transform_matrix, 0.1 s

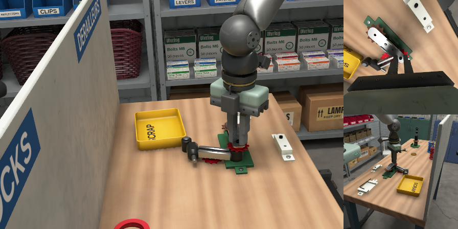R 520 39 61, 0 0 -100, -77 64 0, 14. Camera 662 826 529, 0 -89 -46, -100 4 -6
matrix: -0.640 -0.768 0.002 0.520 -0.768 0.640 -0.003 0.039 0.001 -0.003 -1.000 0.061; gripper: 0.014

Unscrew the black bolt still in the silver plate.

matrix: -0.919 -0.393 0.001 0.520 -0.393 0.919 -0.003 0.039 0.001 -0.003 -1.000 0.061
